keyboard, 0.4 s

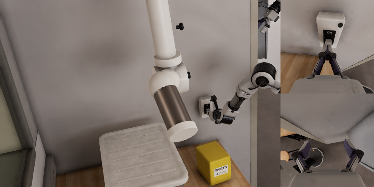R 598 681 2014, -64 76 -8, -3 7 100, 96. L 248 1028 1740, -24 38 90, 97 0 26, 0. Camera 2202, -6 44 90, 99 14 0

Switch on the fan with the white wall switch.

R> w1 L> r3 w1
